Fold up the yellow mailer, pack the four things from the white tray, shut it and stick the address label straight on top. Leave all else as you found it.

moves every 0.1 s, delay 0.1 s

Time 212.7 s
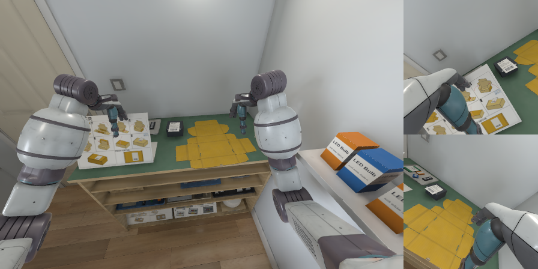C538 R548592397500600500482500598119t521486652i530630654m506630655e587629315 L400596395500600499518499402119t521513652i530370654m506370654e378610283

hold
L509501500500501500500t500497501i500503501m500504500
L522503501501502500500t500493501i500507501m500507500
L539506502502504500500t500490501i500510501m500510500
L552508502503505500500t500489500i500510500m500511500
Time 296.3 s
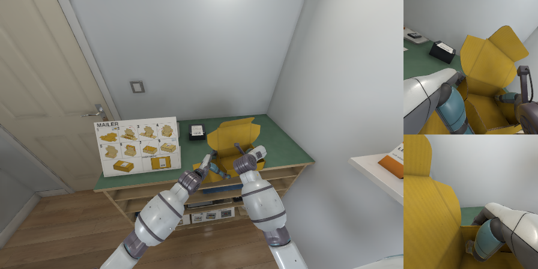C538 R582652407505567574595474517004t522544650i529569653m506567653e583660257 L534655381589541521522501403119t520525644i530354642m506359649e420653256

R497499499502500495500t501513496i500480492m501489496
R496500499502500496500
R497501499502500497500t500514496
R497501499503500498500 Lt502487505
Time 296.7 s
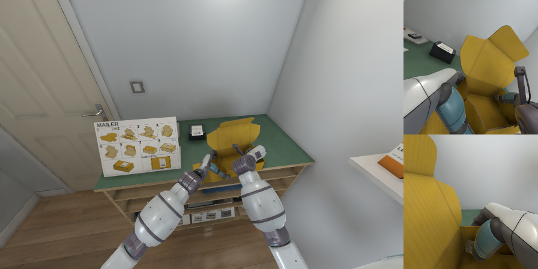C538 R582652407508567573594470517003t523543651i530568654m506565654e584660257 L533655381589541521523501403119t520525644i530354642m506359649e421653256

R497501499e503500497
hold
hold
R497502500503503501500t499511497i499484494 L503503501
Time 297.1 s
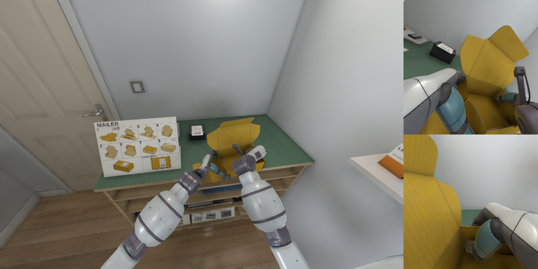C538 R582652407508567573594470517003t523543651i530568654m506565654e585659257 L533655381589541521522501403119t520526644i530354642m506359649e421653256

R497502500503506504500t498507498i499486495m501492496 Lt502488504i500503501m498509502
R497502500504508505500t498505499i500488496m501493497 Lt501489504
R497502499503508505500t498503499i500489495 L503503500i500502501m498508502
R497503499502508506500t499502499m500493496e487501505 Lt500490504
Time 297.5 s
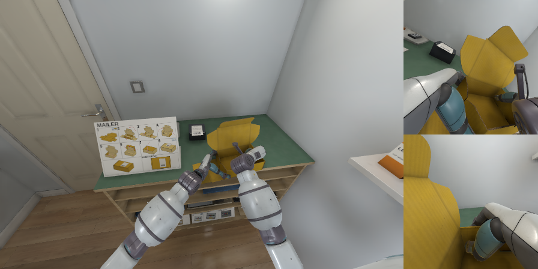C538 R582652407509566574597477508004t522542651i530567654m507566655e578661258 L534655381589541521522501403119t522525644i530354642m505359649e421653256

R496503500502507506500t499501500i499490496e494499507
R497506500501505504500i500491497m500493496e501499506
R497509499500504502500t499501500i500492497e503499504 Le499499503
R497512499500503501500e501500502
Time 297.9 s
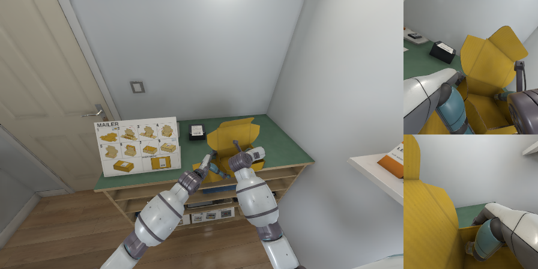C538 R582653407512565575598482500006t521540652i530566654m506567654e578660261 L533655381589541521522501403119t522525644i530353642m505358649e420653256

R496514500500503501500i499494497e496501500
R496517500500503502500t502505499i499496499m500496499 Lm499508502
R496519500 Lt499491504
R496518500502502502500
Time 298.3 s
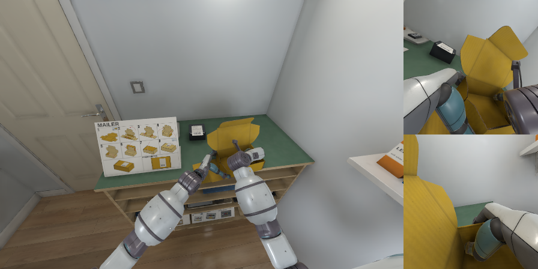C538 R582654408513568572598482498006t523540652i530567654m506568655e578660264 L534655382589541521522501403119t522525645i530353642m505358649e420653257

R497517501 Lt499491503m499509502
Rt499503499i500494497
hold
hold
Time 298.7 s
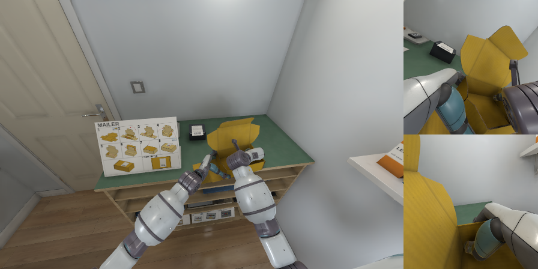C538 R582655407514569571598482498006t523541652i530567654m506569656e577660264 L534655382589541521522501403119t522525645i530353642m506358649e420653257

hold
R497516502
hold
R497517502
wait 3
Lt499496502i500502501m500505501
Lt501500500i500500501m500500501
Lt499500500i500499500m500499500
Lt500501499i500500499m500499499
Li500500499
Lt499500499
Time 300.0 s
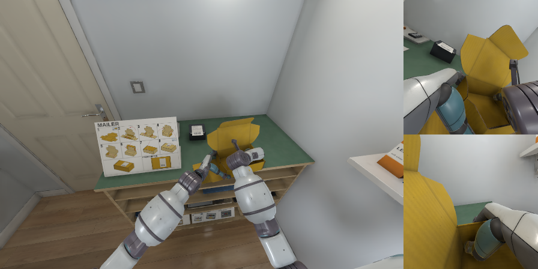C538 R582655407514569571598482498006t523541652i530567654m506569655e577660264 L534655381589541521522500403119t522526644i530351640m506355648e421653257

Lt498500500
Lt499500500
Li500501500m499501500
Lt501499500
hold
Lt500495503i499504502m501507502
Lt500487505i499508504m501510502
Lt501480507i500512505m501512502
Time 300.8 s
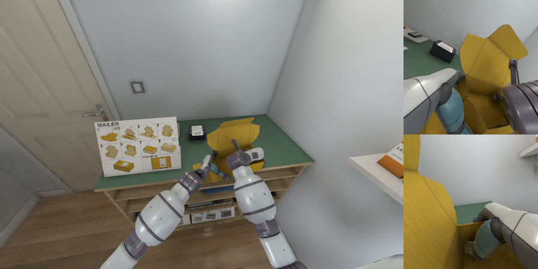C538 R582655407514569571598482498006t523541652i530567654m506569655e577660264 L534655381589541520522500403119t521527643i530352640m505357648e421653257

hold
Li500508504
hold
hold
hold
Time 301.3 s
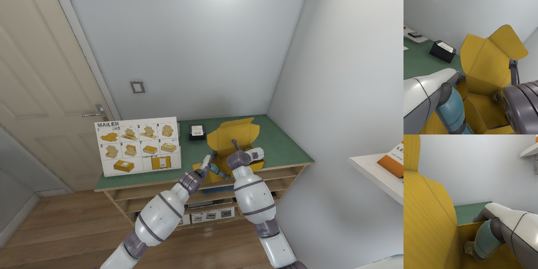C538 R582655407514569571598482498006t523541652i530567654m506569655e577660264 L534655381589541521522500403119t521524644i530354641m506358648e421653257

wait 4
Rt500510497i499490496m500492496
Rt501518494i499485494m500489495 Lt500483506m500511503
Rt501518493i499484493m500489494
hold
Rt501518494
hold
hold
hold
R498511501
R498505501
R497499502
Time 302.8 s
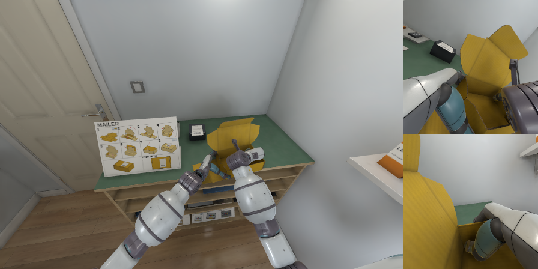C538 R582654407514569571598482498004t522542651i529566654m505568655e577660263 L534655381589541521523500403119t520525645i530355642m505358648e421653256

R497494501
R498493501505497500500
R499496500503493498500e517498490
R500500498501490497500e523497488
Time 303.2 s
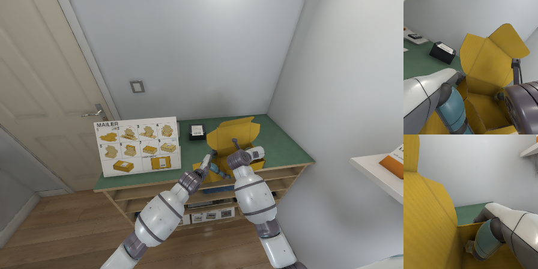C538 R582652407513567573598481501004t522543651i529566654m505568655e579660262 L534654381589541522523502403119t519524645i530355642m506358648e421653255

R500501498501489498500 Lt503483506i500507503m499512503
R500501498500489498500
R499501499500490498500 L502504500
R499500499501493499500
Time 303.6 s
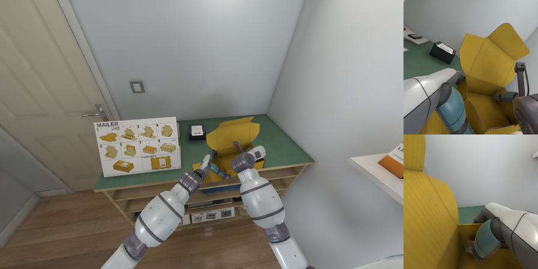C538 R582652407506568573596477514003t523543651i529567654m505567654e587658259 L534655381589541522523502403119t520525645i530355642m506358649e421653255

hold
Ri500483493m501492496
R498502498 Lt504482506i500506503m498512502
Rt500515495i500485494m501493497 Lt504485505i500505502m498511502
R497502499502503501500t500511496i501488495m501494497 L502504500t504487504i500503502m498510502
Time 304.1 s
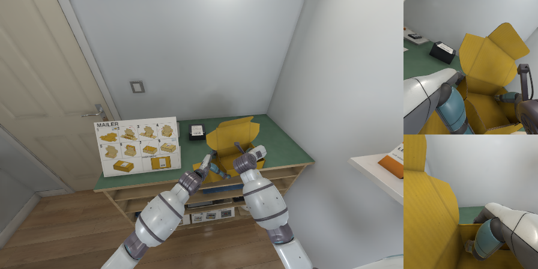C538 R582652407504568573596477516003t523543651i528567654m505566654e588658259 L534655381589541522523502403119t520525645i530355642m506358649e421654255

R497502499503507502500t499508497i501489496m501495498 L502504500t503489504i501502502m499509502
R496503499504509503500t499507498i501491496m501496498e482504502 Lt503491503i501502501
R496503499505510503500t499506498i500492497 Lt502492503i501503501m499508502
R496502499505510502500i499493497m500496498 Li500502501m498508502
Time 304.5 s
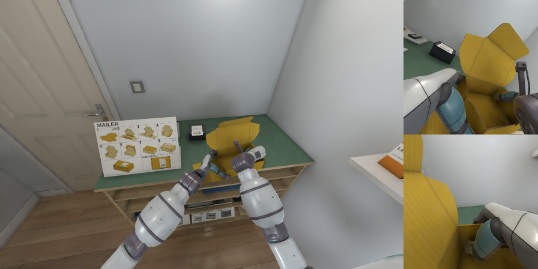C538 R582652407509567574598480507005t522541651i530566654m506567655e582659261 L534655381589541522523502403119t521525644i530354641m506358648e421653256

R496503499505510502500t501505498 Lt502493503
R497506499504508502500t502504499i500494498m500496498e489501504
R497508499503505502500t503504499i500494498e500499504
R497510499502504501500e507498503 Lt501493503i501502501
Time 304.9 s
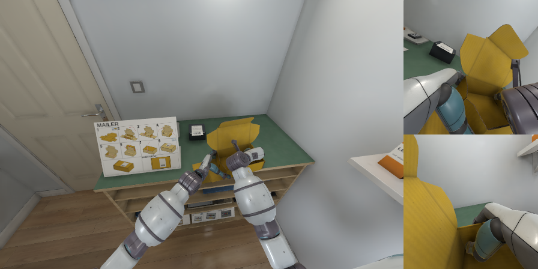C538 R582653407515565575598482495006t520540651i530566654m506568655e578660263 L534655381589541521522501403119t521526644i530353641m505358649e421653256

R497513499502504501500i500495498e505499502 Lm500507502
R497516499502504501500t502504499e499501499 Li501501501
R497519499503505502500e493503497 L503503500
hold
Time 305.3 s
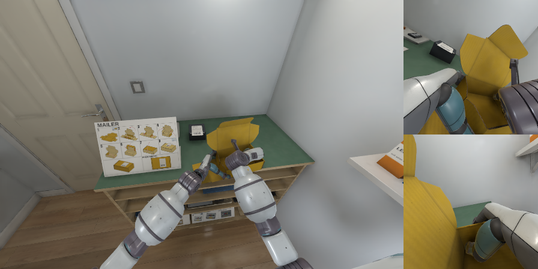C538 R582654408516567573598483494006t521540651i530565653m506568655e580659266 L534656382589541521522501403119t522525644i530352641m505357648e420653257

hold
L503503501499500500500t500494502i500503501m499509502
R497517500
hold
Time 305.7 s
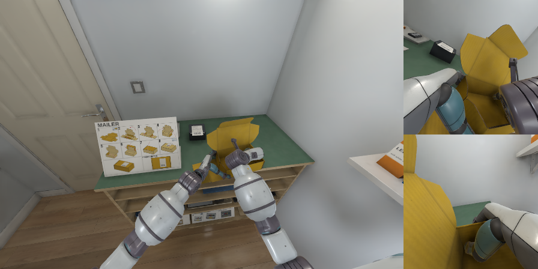C538 R582655408516569571598483494006t523540651i530565653m506568655e580659267 L534656382589541521522500403119t522525644i531352640m505357648e420653257

hold
R497517500508504501500 Lt498495502m499509502
R497518500
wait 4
L501502502
L501502502500500500500
L501502502
R497518500
hold
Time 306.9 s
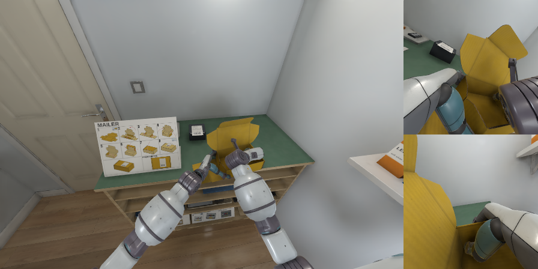C538 R582655408516569571598483494007t523539651i530565653m506568655e580659267 L534655382589541521522500403119t521525644i530353641m505358648e420653257

L501502502
hold
hold
L500502502t498494502i501502501m501509502
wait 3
Lt498495502m500507502
Lt499498501i500500501m500502501
Lt500501500i500499500m500499500
Lt498501499i500499499m500499499
Lt499501499
Li500500499m500500499
Lt501501499
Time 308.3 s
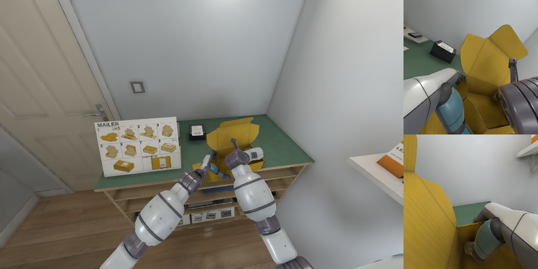C538 R582655408516569571598483494007t523539651i530565653m506568655e580659267 L534655382589541521522500403119t521527642i530351640m506356647e420653257

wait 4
L500502503499500500500t502500500i500501501
hold
L501503503t503500500i500502502
Li500502502
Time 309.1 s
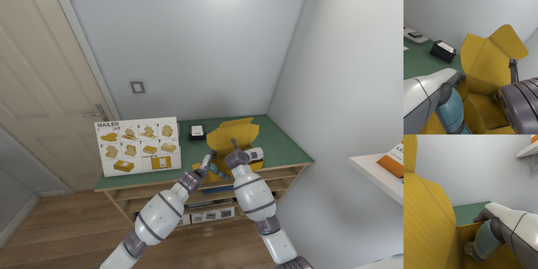C538 R582655408516569571598483494007t523539651i530565653m506568655e580659267 L534655382589541520522500403119t521527642i530352640m506356647e420653257

Li500502502
Lt501502500i499497498m500503501
Lt500502500m500507504
Lm500510505
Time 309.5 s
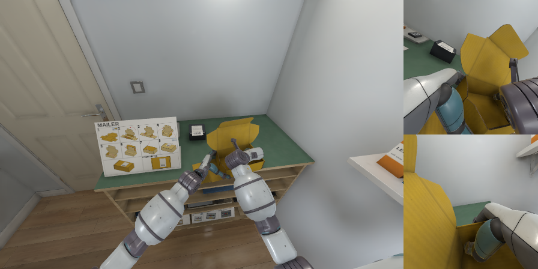C538 R582655408516569571598483494007t523539651i530565653m506568655e580659267 L534656382589541520522500403119t522529642i530350640m506357648e420653258

Lt500493503i500503502m500502500
L501502502t500485506i500509505m500503499
Lt501477508i500513506m500506500
Lm500508501
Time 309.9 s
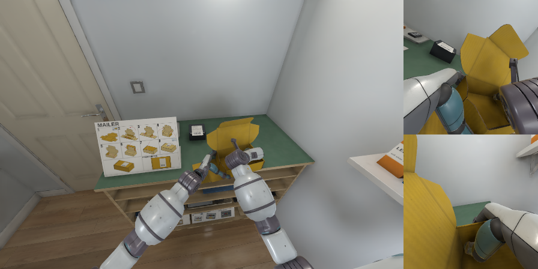C538 R582655408516569571598483494007t523539651i530565653m506568655e580659267 L534656382589541520522500402119t521526643i530355642m505358648e420653258

Lm500509502
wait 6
Rt500507498i499494497m500494497
Rt501516495i499489495m500491495
Rt501520494i499486494m500490495
hold
hold
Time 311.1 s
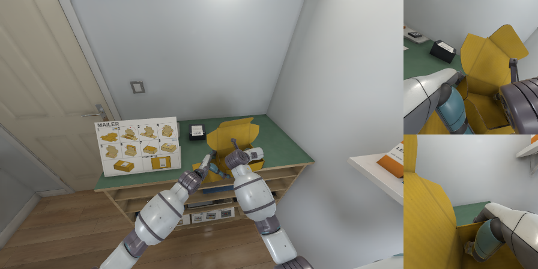C538 R582655408516568571598483494005t522540651i529565653m505568654e580659267 L534656382589541520522500403119t521525644i530355642m505358648e420653258

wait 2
R497515500506504501500t501510497i500493497m501495498
R498511500505503501500t500499500i500499500m500499500
R498507500504502500500i500501500m500501500
R499503501503502500500
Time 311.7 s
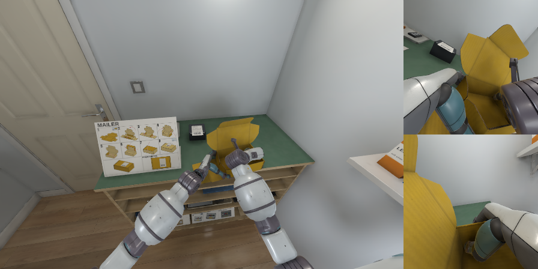C538 R582654407516569570598483495007t523540651i529566654m505569655e580659266 L534655382589541520522500402119t521525644i530356642m506358648e420653257

R500500501503501500500t500499500i500500499m500500499
R500497501502500500500t500499500i500500499m500500499
R500497499t500495500i500505500m500505499 Lt502483506i499508504m500509502
Rt500491501i500514501m500510500
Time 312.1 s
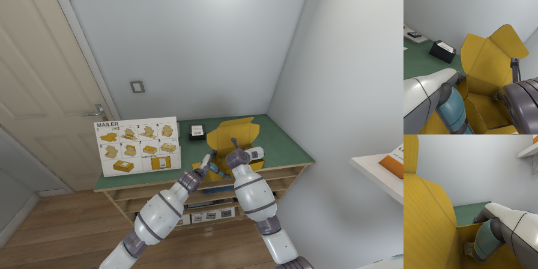C538 R582653407515569571598483495011t522537652i529568653m505571655e580658266 L534655382589541520522500402119t522525644i530356642m506358648e420652257

Rt500490501i500517500m500514499
Rt499492501i500510501m500508500
Rt499494501i500503501
Rt499497501
